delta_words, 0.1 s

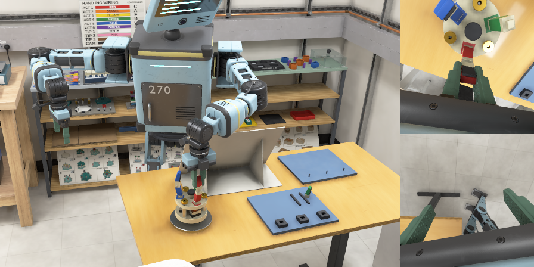R -548 849 1651, -1 100 0, -55 -1 84, 110. L 13 875 1350, 0 100 2, 88 -1 48, 19. Base. Camera 1074, 1 45 89, 100 -2 0

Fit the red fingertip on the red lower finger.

R right 0 L down 5 close 9
